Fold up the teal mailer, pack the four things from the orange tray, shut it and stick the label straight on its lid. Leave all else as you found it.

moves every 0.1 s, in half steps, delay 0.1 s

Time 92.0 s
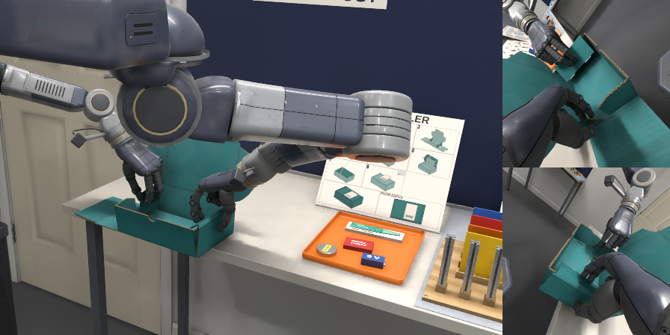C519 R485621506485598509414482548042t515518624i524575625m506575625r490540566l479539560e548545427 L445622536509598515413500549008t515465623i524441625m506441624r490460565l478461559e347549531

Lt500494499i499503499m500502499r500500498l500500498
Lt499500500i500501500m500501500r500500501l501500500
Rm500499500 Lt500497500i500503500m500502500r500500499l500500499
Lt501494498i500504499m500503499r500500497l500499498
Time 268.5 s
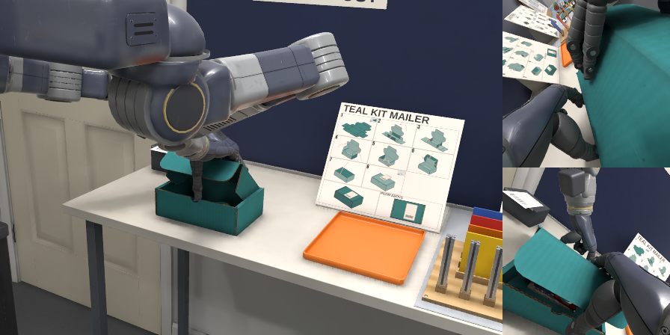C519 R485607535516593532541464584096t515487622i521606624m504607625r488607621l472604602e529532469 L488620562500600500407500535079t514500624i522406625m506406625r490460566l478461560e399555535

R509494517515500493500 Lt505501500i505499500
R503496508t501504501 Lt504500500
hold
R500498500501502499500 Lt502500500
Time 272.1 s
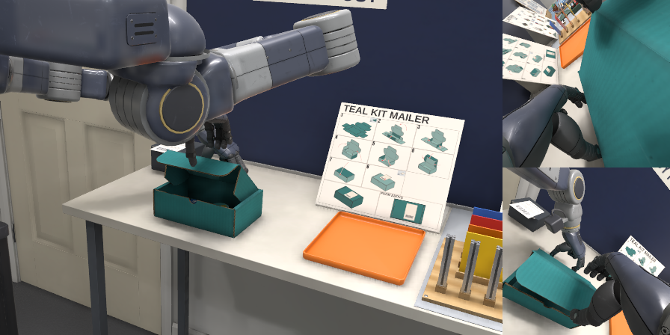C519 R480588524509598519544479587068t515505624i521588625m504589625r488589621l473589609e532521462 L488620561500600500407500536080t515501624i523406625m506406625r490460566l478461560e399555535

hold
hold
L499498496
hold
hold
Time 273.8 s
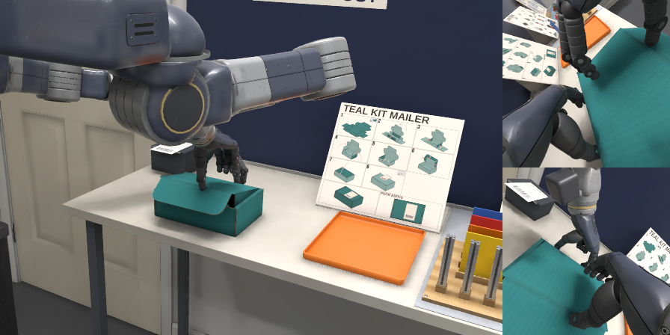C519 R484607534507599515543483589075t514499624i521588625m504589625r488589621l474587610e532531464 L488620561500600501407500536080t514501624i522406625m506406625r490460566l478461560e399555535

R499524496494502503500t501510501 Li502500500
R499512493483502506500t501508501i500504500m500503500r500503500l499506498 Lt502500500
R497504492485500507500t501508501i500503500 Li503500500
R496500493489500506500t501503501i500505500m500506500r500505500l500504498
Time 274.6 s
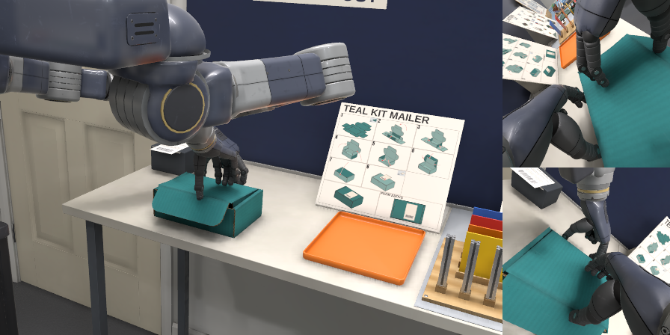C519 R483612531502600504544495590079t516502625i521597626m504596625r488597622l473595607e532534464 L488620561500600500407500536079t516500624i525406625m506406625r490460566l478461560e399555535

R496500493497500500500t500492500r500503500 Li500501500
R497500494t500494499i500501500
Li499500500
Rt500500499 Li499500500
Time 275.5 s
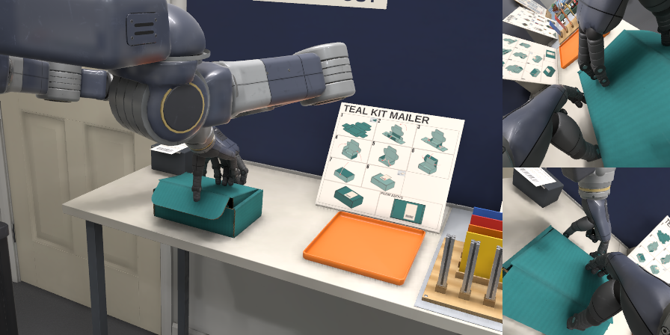C519 R483612530501600503544497590090t515494624i521599625m504599625r488599622l473596607e532533465 L488620561500600500407500536080t515501624i524406625m506406625r490460566l478461560e399555535

R501514501485500507500m500500501
R501512501485500507500
hold
Rm500502502
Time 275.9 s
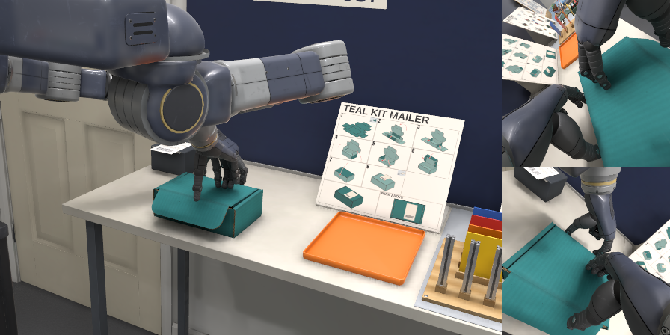C519 R483613531498600495544505590089t515494624i521599625m504598624r488599622l473596607e532533465 L488619560500600501407500536079t515501624i524406625m506406625r490460566l478461560e399555535

Rm500503502
hold
Rm500504502
Rm500505502
Rt500498500i500502500m500507502r500502500l499505498 Li500499500
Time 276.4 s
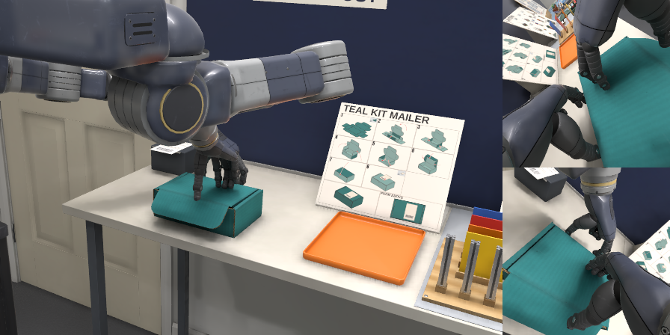C519 R483612531498600495544505590089t515494624i521599625m504597625r488599622l473596607e532533465 L488620560500600500407500536079t515501624i524406625m506406625r490460566l478461560e399555535

R497514492496500504500m500508502
R496512487499500501500t500497500i500503500m500510501r500503500l500505497
R494508486501500499500t500497499i500503499m501512500r500504500l500504498
R493504485504500499500t500497499i500503499m501512499r500504500l500504498
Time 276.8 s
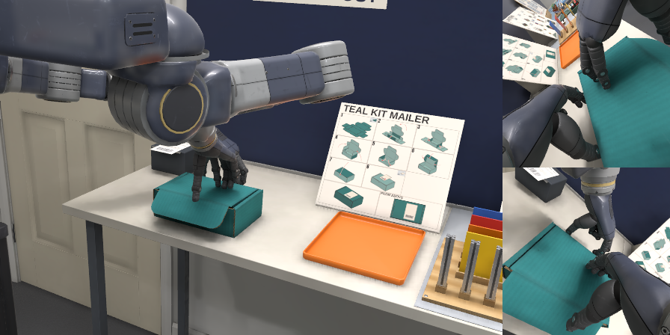C519 R482613529499600498544502590096t515490624i521603625m504603626r488603622l473600605e532533465 L488620560500600500407500536080t515501624i523405625m506406625r490460566l478461560e399555535

R493500482510500496500t500498499i500503499m500510499r500503500l499504498e500498500 L499498499
R491498480517500491500m500505499r500502500l500503498
R490500479520500491500t500499500 Li500501500
R490504482518500493500t500499500m500497500
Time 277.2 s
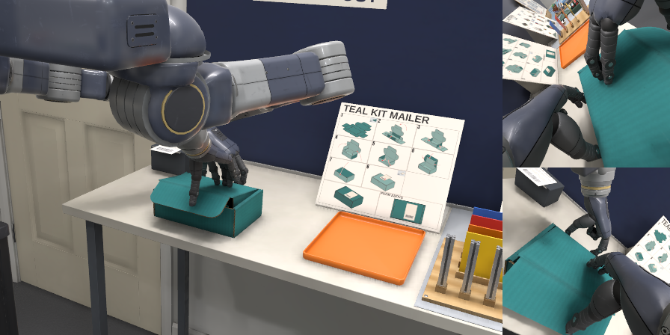C519 R481613527504600508544491589096t515489623i521607624m504614625r488606622l472603603e532533465 L488620561500600500407500536080t515501624i523405625m506406625r490460566l478461560e399555535

R493502490513500496500m500494501
Rm500494501l499502499
R499500499
Rm500497500
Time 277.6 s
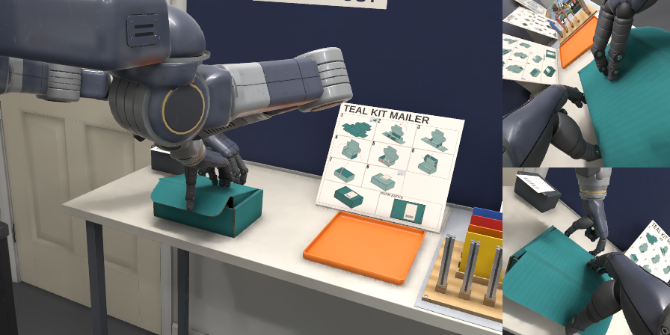C519 R480613526507599515544483588096t515488623i521606624m504609625r488607622l472603603e531536466 L488620561500600500407500536079t515501624i523406625m506406625r490460566l478461560e399555535

Rt500501501i500498501m500495500r500499500l499500500
R500502500503500497500m499495500l500499500
R500504500507500496500t500504501i500496501m500494500r500496500l500498501
R500504503508500497500t500511503i500492502m500497501
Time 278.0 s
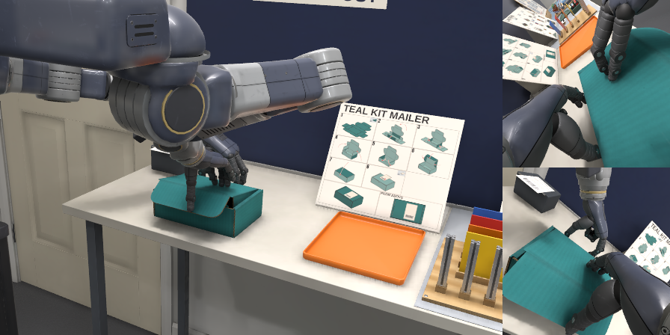C519 R480613526508598517543481588096t515488623i521604625m504605625r488605622l472603603e531536466 L488620561500600500407500536079t515501624i523406625m506406625r490460566l478461560e399555535

R501502504508500497500t500527504i499485503m500492501r500495500l500497502
R504498507506500497500t501540503i499479502m500489501e496496504
R504494510503500497500t501539499i500482500m500489500r500495500l501496502
R504490510t501521499i500494499m500495500r500496500l501496502
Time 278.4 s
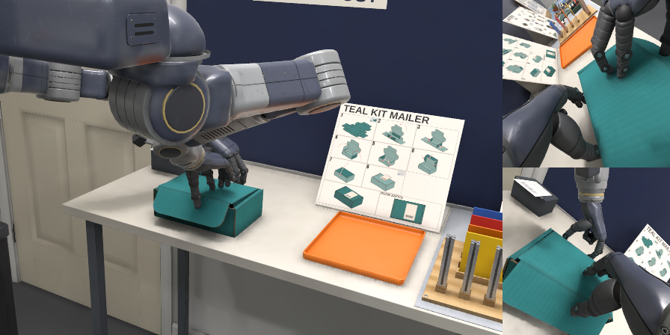C519 R481613528511597522543476587052t515519628i520579629m504593626r488599622l472599605e530537467 L488619561500600501407500536079t514501624i522406625m506406625r490460566l478461560e399555535

R504484510t501508499i500501498r500495500l501495502 Lt501500500
R507478513500500500500t502511494i500494496m500490498r500490500l500492503 Lt502500500i503499500
R507476513t501509495i500495497m500491499r500488500l499492503
R507476513500500500500t501504496i500501498m500495499r500493500l500494502 Lt503500500
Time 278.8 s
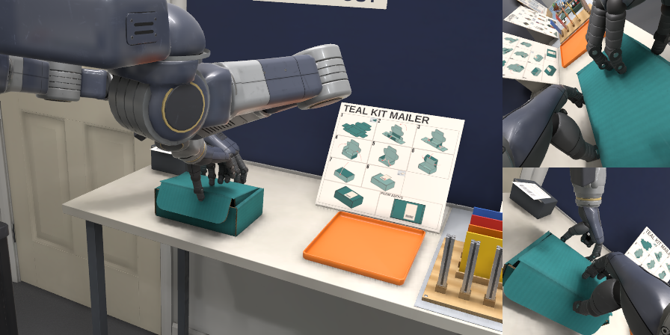C519 R482610529510597521542477588046t515519626i520574626m504586625r488591622l472592608e531535466 L488619561500600501406500535079t513501624i522406625m506406625r490460566l478461560e399555535

R509478514499500501500t501500499i501505500m500497500r500494500l500494501 Lt503500501i504499500
R509486517499502501500t500488500i501514500m500505500r500503500l501501500
R509494517499502501500t501490500l500504499e500490500 Lt503500500
R509500517t501493500i500509500 Lt503499500i503500500
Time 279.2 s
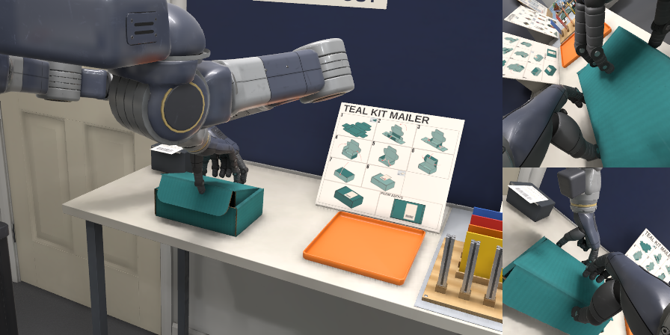C519 R483607532509598519543479588068t514503624i521585625m504587625r488587622l472590609e531532465 L488620561500600501407500535080t515501625i524406625m506406625r490460566l478461560e399555535

R507506513 Lt502500500i502501500m500501500
R504506507t501504500 Lt501495500i500503500m500503500r500500499l501500499
R503502503501500499500t501507500 Lr500500497l501500497
Rt501510500
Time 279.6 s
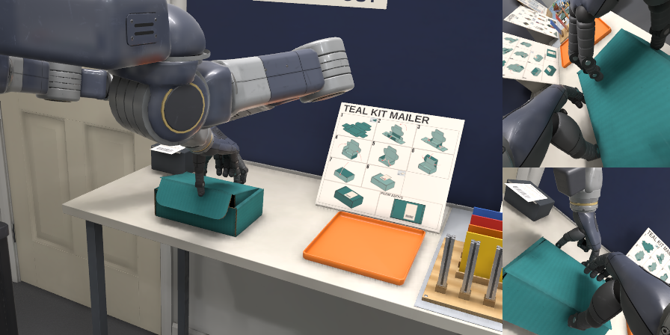C519 R484608534509598518543480588076t515497624i521589625m504588625r488589622l473588609e531532465 L488619561500600501407500535076t514499624i523407625m506408625r490460566l479461559e399555535

Rt501510500 Lt501499500i501501500m500499500r500500497l500500497
Ri500501500m500502500r500502500l500504499 Lt501501500i502500500r500499498l500499498
R500498500500500500500t500510500 Lr500499499l500499500
R497498494499500501500t500507501i500504500m500504500r500504500l500505498 Lr500499501
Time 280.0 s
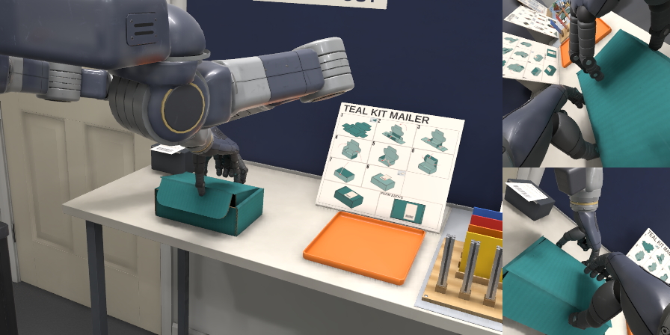C519 R484608533509598518543480588074t515500624i521589625m504589625r488590622l473591609e531532465 L488619561500600501406500535075t514497624i522408625m506407625r490460562l479460556e399555535

R496500487497500503500i500503500 Lt501501500i502499500
R493502482496498501500t501505501i500503500m500503500r500503500l500503499 Ll500501501
R493504482496498501500t501502501i500503500m500503500r500503500l500503499 Lm500499500r500500501
R493504482496500501500t500499501
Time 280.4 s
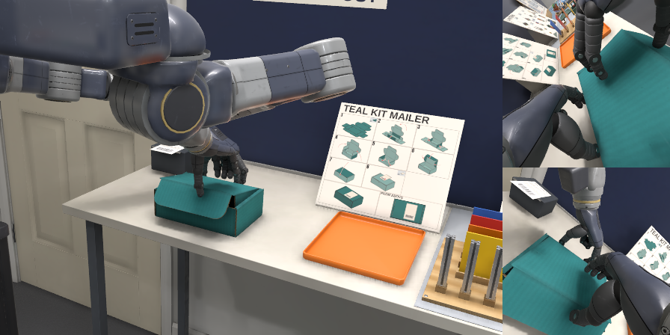C519 R483608531507599515542483589073t515505625i521593625m504593625r488593622l473595607e532532465 L488620561500600500407500536076t514498624i523407625m506407625r490459563l478461557e399555535

R493506485t500494500i500504500m500504500r500504500l500503499 Lt500501500l501500501
R493508487499500501500t500494500e497502503 Lr500500501
R493508487t500491499i500505500m500505500r500505500l499504498e497500503
R493506487497500500500t500492499 Lt500502500i501499500r500500502l500500502
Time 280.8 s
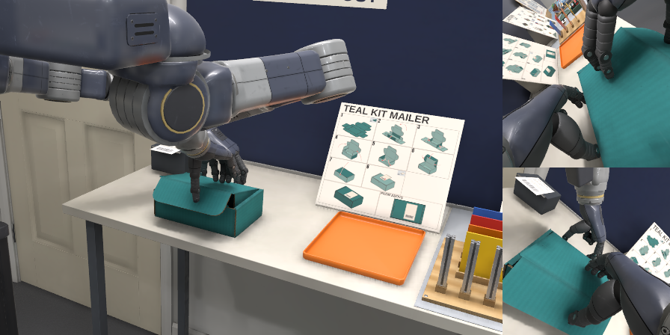C519 R482610528506599513543486589083t516499625i521597625m504597625r488598622l473597606e532533465 L488620561500600500407500536077t515499624i523406625m506406625r490459564l479461558e399555535

R493506485t500491498i500505500m500505501r500505500l499505498
R493506485503500500500t500495499m500504501l500504498 Lr500501501l500500501
R491506480508500497500t500496499i500504499m500505500r500505500l500505497
R491502477510500496500m500504500
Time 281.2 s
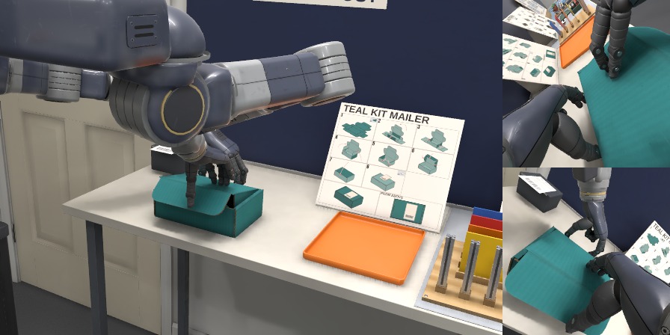C519 R480612524507599515543483589096t515489623i521604625m504605625r488604622l472602603e532535465 L488620561500600500407500536079t514501624i524406625m506406625r490460566l479461560e399555535

R491494483511500494500m500503500r500503500
R494488492510500496500
R497490497506500497500
Rm500498500
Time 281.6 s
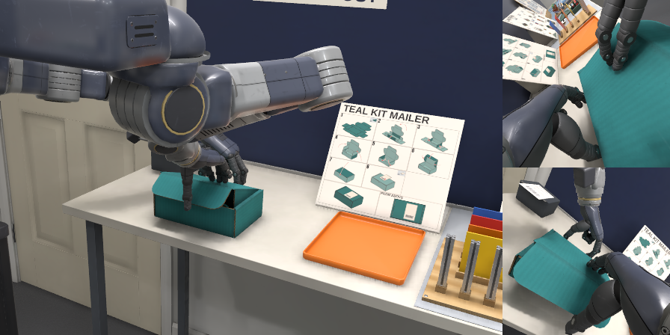C519 R479610522510597522542476588096t515488623i521606624m504609625r487607622l472602604e531536466 L488620561500600500407500536079t514501624i524406625m506406625r490460566l479461560e399555535

hold
hold
R503500506e499492501
R506500514499502501500t500501500i500498500m500497500r500498500l499501499
R507496521501502499500m500497500
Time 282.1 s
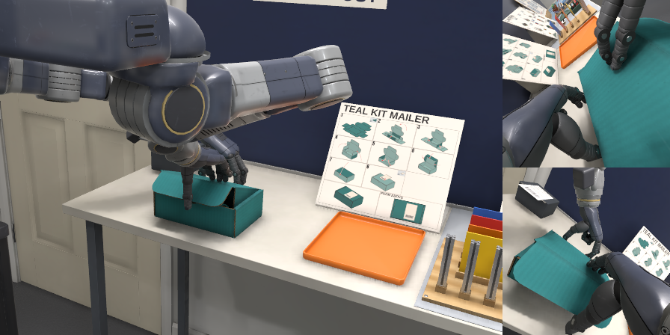C519 R479610523510597522542476588096t515488623i521606624m504607625r487607622l472602603e531535466 L488620561500600500407500536079t514501624i524406625m506406625r490460566l479461560e399555535

R510494524506502497500t500503501i500497501m500495500r500496500l499500500
R512492525508500497500m500497500l500501499
R512494522510500496500t500507502i500495501m500496500r500497500l500499500
R512496520510500496500t500510502i500495501m500499500r500494500l500498501 Li500501500
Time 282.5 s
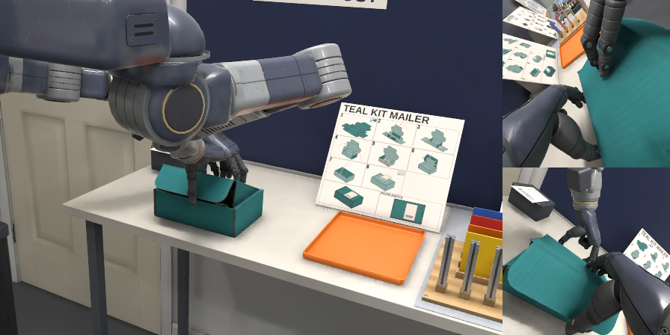C519 R482609529512596526542472586096t515488623i521603625m504602625r488603622l473599605e531535466 L488620561500600500407500536079t514501624i524406625m506406625r490460566l479461560e399555535

R509496517507500496500t500517503i500493501m500498500e496498504
R507496515506500497500t500528503i499489502m500495501e496496504 Lt501500500
R506498514506500497500t500528502i499488502m500494501e496500504 Li500500501
R506502511504500499500t502535499i499482502m500492501
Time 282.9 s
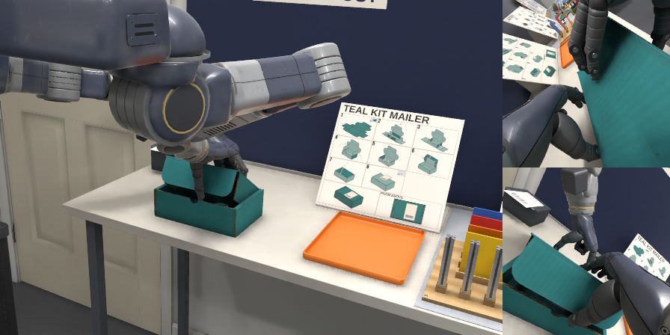C519 R484608533515594531541466585076t515505626i521594627m504598626r488597622l473596607e530535467 L488620561500600500407500536079t514501624i523406625m506406625r490460566l479461560e399555535

R504504510503500500500t502534496i500477501m500492500
R506506508501502499500t502530494i500474499m500489499r500499500l499500500 Li501501500
R504508507t502529493i500472498r500496500l500498501 Li502502500
R503510503497500500500t502526492i500471497m500489499r500494500l500497501 Lt503500500i503501500
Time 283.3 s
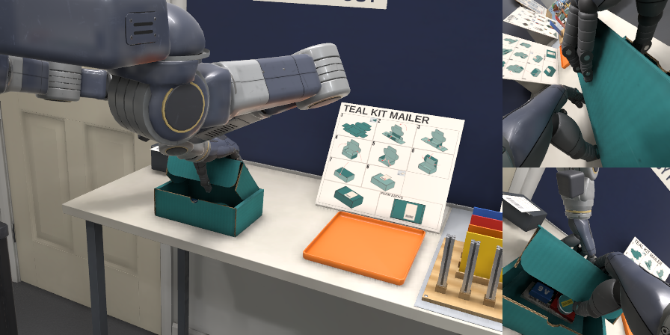C519 R485607535516592534541462583059t515519626i521593627m504594626r488597622l472596607e530535467 L488619561500600501407500536079t513501624i522405626m506406625r490460566l479461560e399555535

Rt501518495i500480499m500492499r500495500l500497501 Li503501500
Rt501509499i500486500m500496500 Lt503500501
Rt500499501i500492500m500499500 Lt503500501
Rt499494501i500496500m500501500r500500499
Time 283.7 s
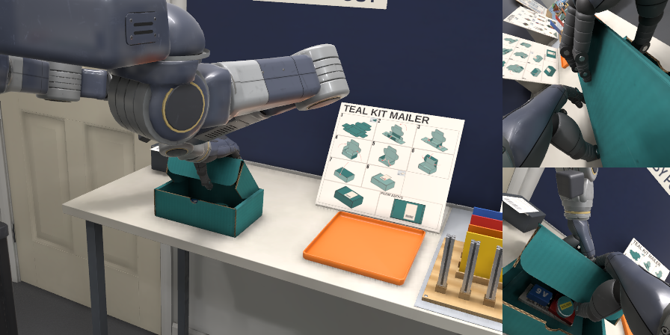C519 R486607536517592535541461583058t516518625i521591626m504591625r488591622l472592608e530536467 L488620561500600500407500536079t514501624i523406625m506406625r490460566l479461560e399555535

Rt499493500i500498500m500503500r500499500 Lt503499500
Rt499494500i501500500m500504500 Lt503499500i502501500
R499504499t500499499i500496500m500497500r500494500l500496501
Rt500501500i500496500m500496500l500495501
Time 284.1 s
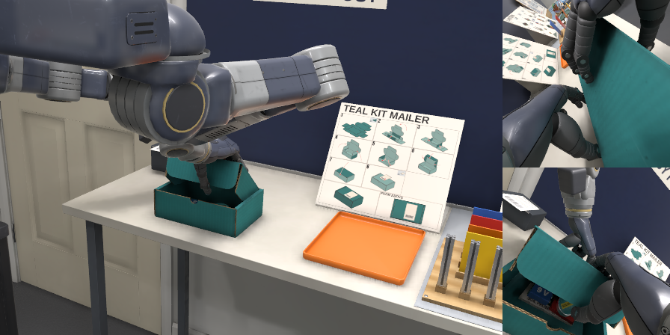C519 R486608536517593534541462583069t515508625i521590626m504594625r488591622l472592608e530536467 L488620561500600500407500536079t516501625i524406625m506406625r490460566l479461560e399555535

Rt500501500i500497500
R499498499497500503500i500499500m499500500r500501500l500499500
R500494500493500504500t500501500i500501500m500502500r500501500l500502500 Lt500499500
R500492500486500506500t500501500m500503500r500502500l500504499
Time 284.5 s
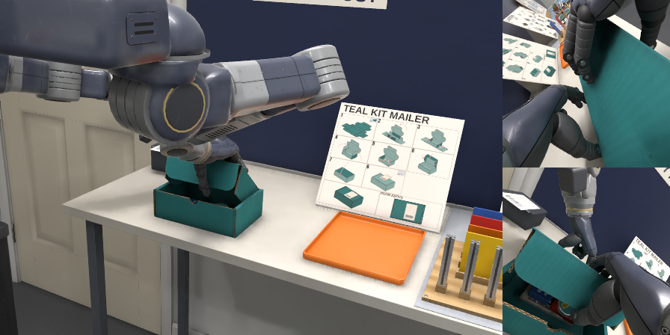C519 R486608536516593533541464583070t514505625i521589626m504591625r488588621l472587609e530536467 L488620561500600500407500536079t517500625i525406625m506406625r490460566l479461560e399555535

R503490503477500509500t500499500i500502500m500504500r500502500l500504499
R503490503475500512500t500501500m500502500r500501500l500502500e506466491 Lt499500500
R503494503479500510500t500500501i500501500m500502500r500501500l501500500 Lt499501500i500500501
R500498503487500507500i500501500r500502500l500501500 Li500499500
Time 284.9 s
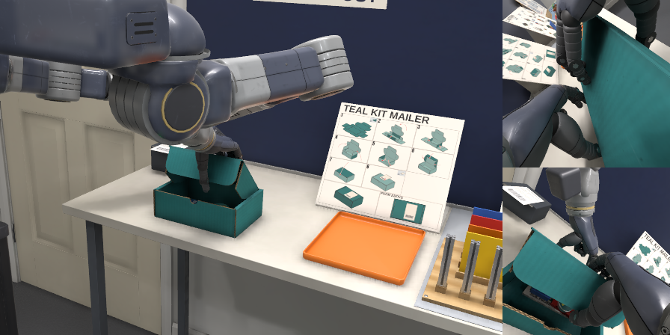C519 R486607536509598519543479588076t515502624i521593625m504594625r488591621l472591608e531530466 L488620561500600500407500536078t516500625i525406625m506406625r490460566l479461560e399555535

R500500500493500504500i500500501m500501500l500502499
Rt500503500 Li500501500
Rt501500500i500500501l500503499
Rt500503500i500497500m500498500r500498501l500501500
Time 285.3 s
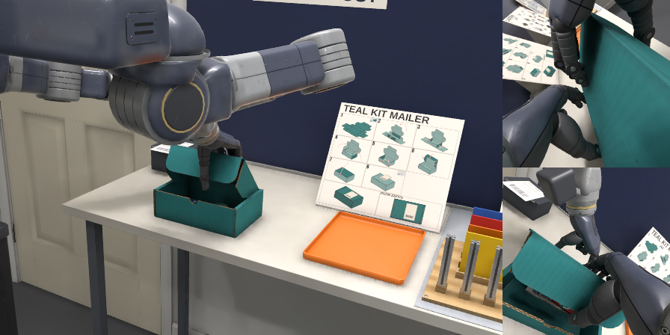C519 R486606536506599513544486589081t515500625i521595626m504596625r488593621l473591609e531529465 L488620561500600500407500536079t516501625i524406626m506406625r490460566l479461560e399555535

Rt500510501i500493500m500497500
Rt500517501i500490500m500495500r500497500
R496498490503500497500t500514501i500492501m500496500r500498500
R490492479507498496500t500507500m500496500l500498501 Li500500499
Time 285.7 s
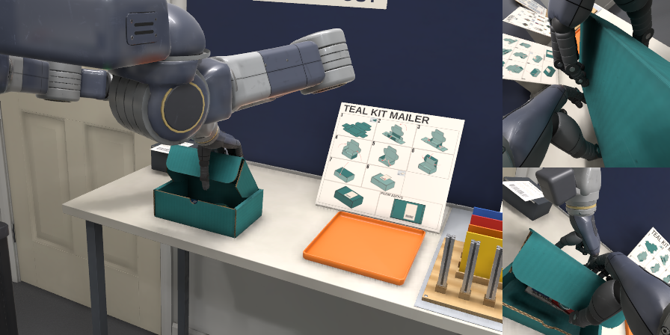C519 R486606537506599513544485589075t515504625i521594625m504595625r488592622l473592608e531529465 L488620561500600500407500536079t516501625i524406626m506406625r490460566l479461560e399555535

R485484469513498496500t500501500i500495500
R483476461515500493500t499498500l500497501e500492500 Li500499500
R478472456515500493500t499498500i500497500
R478470456515500493500t500498499i500498500m500499500
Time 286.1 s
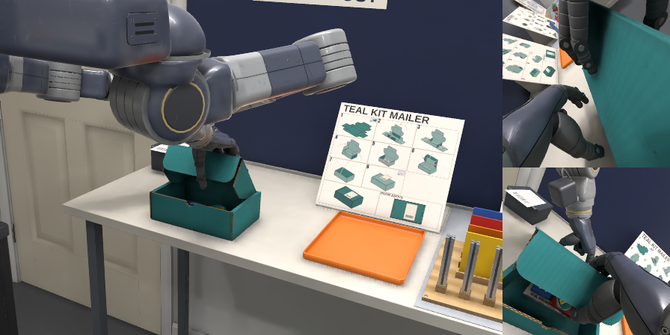C519 R483602530511597524542474587071t515505625i521591625m504592625r488591622l473588609e531528465 L488620561500600500407500536079t516501625i524406625m506406625r490460566l479461560e399555535

R483470463
R488472475496500501500
R493476487489500506500t500497500i500503500m500502500r500504500l499509497e506474489
R497480497486500506500t500495500i500505500m500503500l499508497
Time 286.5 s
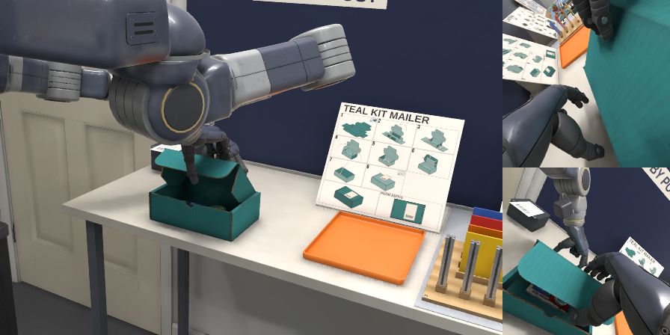C519 R480596524513595527542470586071t515504624i521590625m504591625r488591622l473587610e531526465 L488620561500600500407500536079t516501625i524405626m506406625r490460566l479461560e399555535

R499488499490500504500
Rl500502499
hold
hold
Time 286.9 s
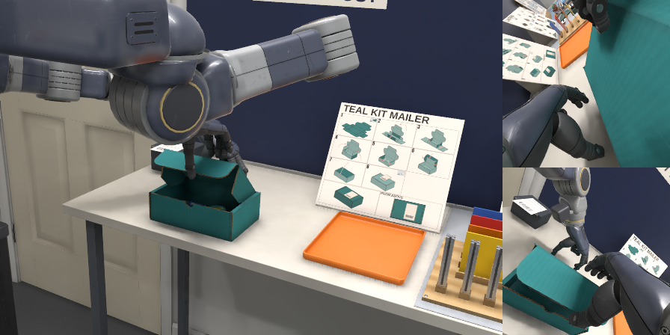C519 R479594523510597521542477588080t515499624i521594626m504594625r488594622l472595607e532523463 L488620561500600500407500536079t516501625i524405626m506406625r490460566l479461560e399555535

hold
hold
R499498499
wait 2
R497498494t500502500i500498500m500498500r500499500l500499501 L496498493
R494496492503500497500t501507501i500497500r500496500l500496502 L494498486500498500500
R494492489506500497500t500503500m500497500r500497500l500498501 L491500483
R496492487506500497500t500506500i500497500r500496500l501497501 L490500482500498500500
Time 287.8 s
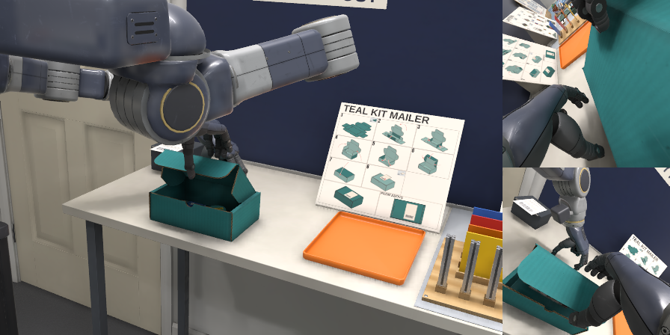C519 R479593522511597522542475587074t515503625i521592625m504592625r488592622l472593608e532523463 L488620559500600500407500535079t516501625i524405626m506406625r490460566l479461560e396555536

R499496493504500499500t501518500i499491501m500495500 L491498483
R501502501t500503500i500498500m500499500 L494498489
R504512507t500512499i500492500m500494500 L499500493
R507522513t500491499i500502499m500499500
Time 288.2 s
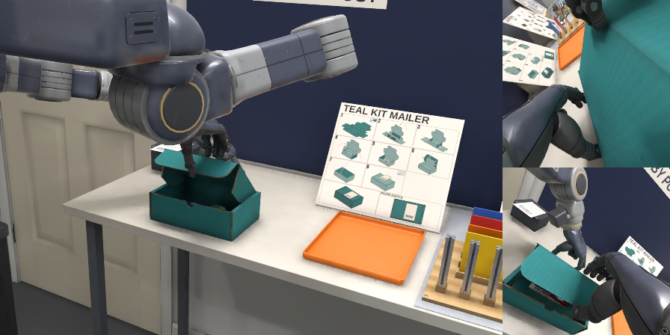C519 R479593521511596524542473587060t515513625i521586626m504589625r488589622l473591608e532523463 L486619556500600501406500535079t515501625i524406626m506406625r490460566l479461560e394555536

R506526514501500499500t500491499e500512506
R506526514t500489500m500502500e496512507 L499498496e504494501
R507526513t500495500e499514504 Li500501500
R507524515500500500500
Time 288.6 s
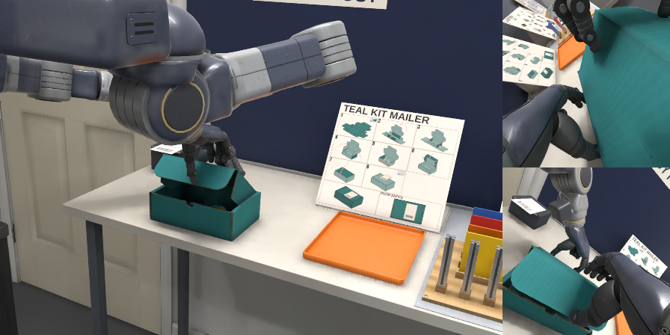C519 R480598525512596525542473587071t515502624i521588625m504588625r488589622l473591608e531526465 L486620556500600500406500535079t515501625i524406626m506406625r490460566l479461560e394554536

R509526517494500503500t500502500
R507528518489500506500t500504500 Lt501499499
R507526515485500507500t500506500
R506518514485500507500t500507500
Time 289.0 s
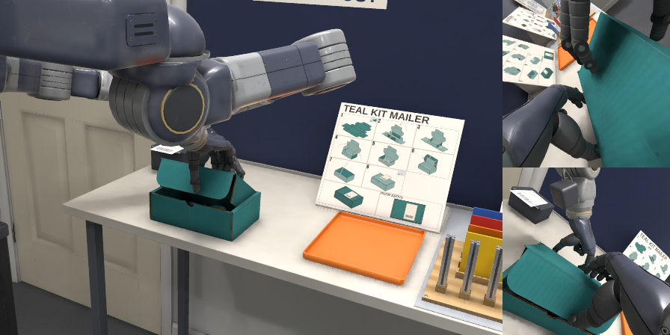C519 R482605529509598518543480588074t515500624i521588625m504588625r488589622l473591608e532530465 L486620556500600500406500535078t515500624i523406626m506406625r490460566l479461560e394554536

R503508508492500506500t500507500
hold
Rt500506500 Li501499499
Rt500507501 Lt501501501
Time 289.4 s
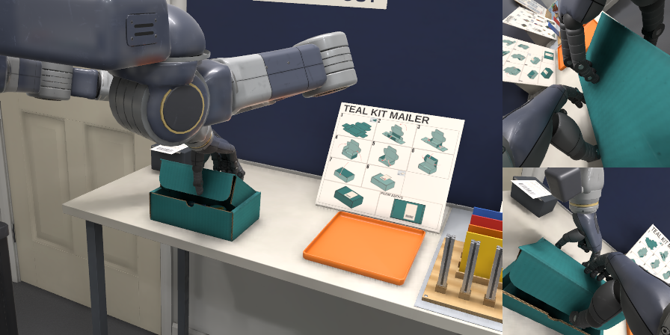C519 R483607530506599513543486589071t515503624i521589625m504589625r488589622l473591608e532530464 L486620556500600500406500535078t515500624i523407625m506406625r490460566l479461560e394554536

Li501499500
Rt501507501 Lt501501501
Ri500499501
hold
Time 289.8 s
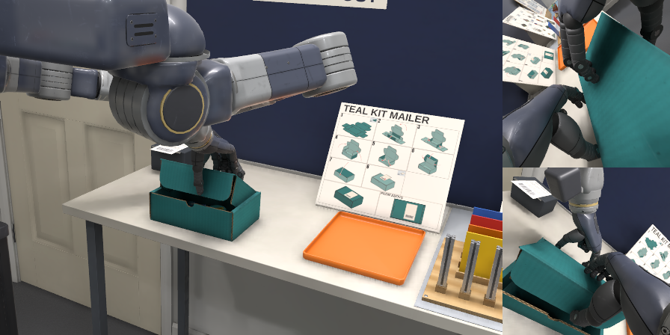C519 R483607530506599513543486589069t515504624i521589625m504589625r488589622l473591608e532530464 L486620556500600500406500535079t515501625i523406625m506406625r490460566l479461560e394554536

Rt501506500m500499500
R499504499t501507500e496496504
R500510500501500499500t501506500r500495500l500495501
R500516497t501508500i500498500m500498500 Li501499500
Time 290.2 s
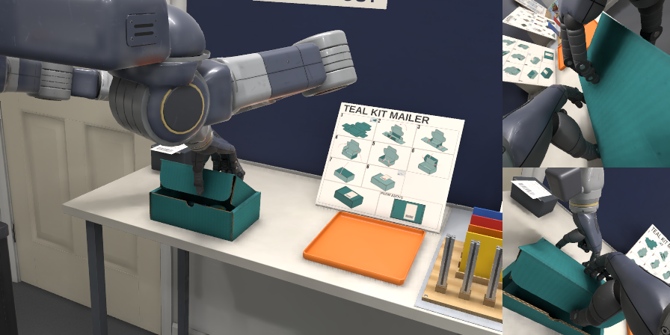C519 R483607530506599513543485589069t515505624i521589626m504589625r488589622l473591609e532529464 L486620556500600500406500535079t515501625i523406625m506406625r490460566l479461560e394554536

R499520496493500501500
R497520492486500506500t500505500i500499500m500499500r500499500
R496514490487500507500t500501500i500501500r500501500l500501500 Lt502500499
R496510487489500506500t500499500m500500501r500502500l500502500
